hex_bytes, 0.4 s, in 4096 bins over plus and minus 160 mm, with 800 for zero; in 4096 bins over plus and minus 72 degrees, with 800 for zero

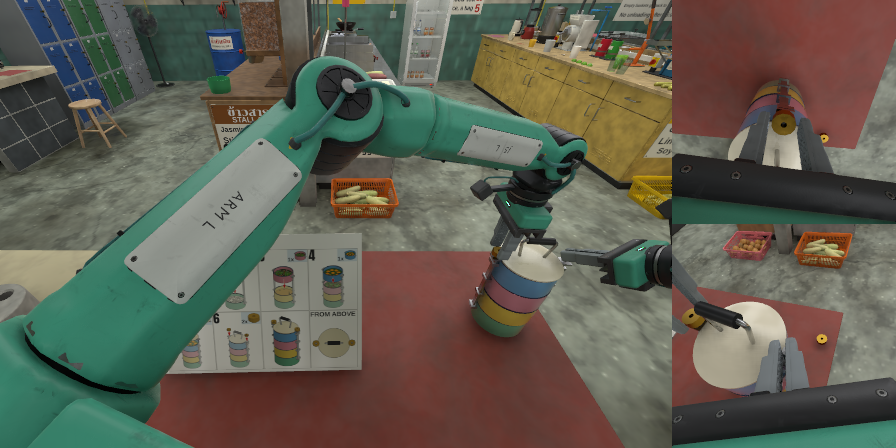R 470 414 408, -36 57 74, 90 0 43, 5. L 334 408 425, -1 100 0, 8 0 100, 30. Base. Camera 643, 0 63 78, 100 0 0

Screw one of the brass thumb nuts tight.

800800800800800800FFF7F97FD846800800800B9B800800800
